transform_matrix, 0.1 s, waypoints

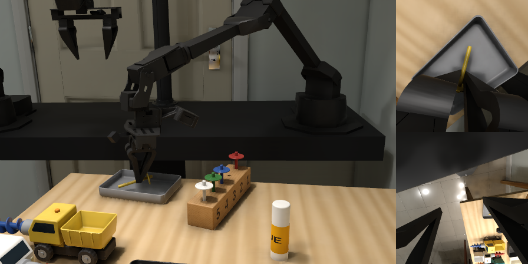R 239 -96 253, -2 0 -100, 4 100 0, 66. L 423 40 30, 7 -5 -100, -94 -34 -5, 5. Camera 1174 210 349, -96 -7 -29, -6 100 -2
right matrix: -0.999 0.042 -0.020 0.239 0.042 0.999 0.002 -0.096 0.020 0.002 -1.000 0.253; gripper: 0.066
left matrix: 0.332 -0.941 0.074 0.423 -0.941 -0.336 -0.051 0.040 0.072 -0.053 -0.996 0.030; gripper: 0.005

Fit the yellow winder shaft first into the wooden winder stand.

right matrix: -0.999 0.038 -0.024 0.240 0.038 0.999 -0.007 -0.096 0.024 -0.008 -1.000 0.254
left matrix: 0.330 -0.940 0.084 0.425 -0.941 -0.335 -0.057 0.041 0.082 -0.061 -0.995 0.067; gripper: 0.000
